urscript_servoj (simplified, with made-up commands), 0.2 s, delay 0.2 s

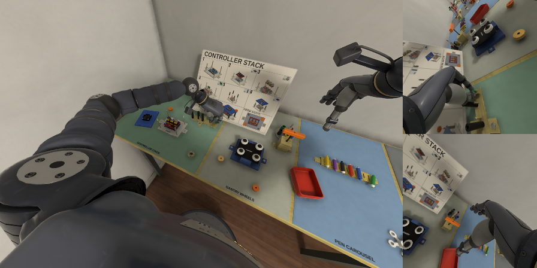R joints 84 42 -58 115 -118 103 -118, 524 -158 1093, 0 0 -100, 100 0 0, 96, tips 15 -12 123, 21 106 124, 4 106 125, -13 107 122, -28 104 102. L joints 60 51 -68 94 94 -54 -48, 554 178 854, 15 -2 -99, -21 98 -6, 0, tips 15 -40 125, 16 -56 126, 6 -44 68, -10 -40 60, -21 -40 55. Torso joints 659. Head 27 53. Camera 116 34 1362, 53 27 -80, 45 -89 0
right: servoj([1.4680, 0.7287, -1.0109, 2.0153, -2.0575, 1.7959, -2.0673])
right: rq_move(0)
right: set_thumb([0.015, -0.012, 0.123])
right: set_index([0.021, 0.106, 0.124])
right: set_middle([0.004, 0.106, 0.125])
right: set_ring([-0.013, 0.107, 0.122])
right: set_little([-0.028, 0.104, 0.102])
left: servoj([1.0513, 0.8915, -1.1938, 1.6372, 1.6484, -0.9407, -0.8455])
left: rq_move(255)
left: set_thumb([0.015, -0.040, 0.125])
left: set_index([0.016, -0.056, 0.126])
left: set_middle([0.006, -0.044, 0.068])
left: set_ring([-0.010, -0.040, 0.060])
left: set_little([-0.021, -0.040, 0.055])
set_torso([0.659])
set_head([0.4706, 0.9305])

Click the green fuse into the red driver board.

left: servoj([1.0626, 0.8964, -1.1874, 1.6458, 1.6525, -0.9544, -0.8360])
left: set_thumb([0.016, -0.049, 0.122])
left: set_index([0.017, -0.048, 0.123])
left: set_middle([0.006, -0.044, 0.065])
left: set_ring([-0.010, -0.041, 0.058])
left: set_little([-0.021, -0.041, 0.053])
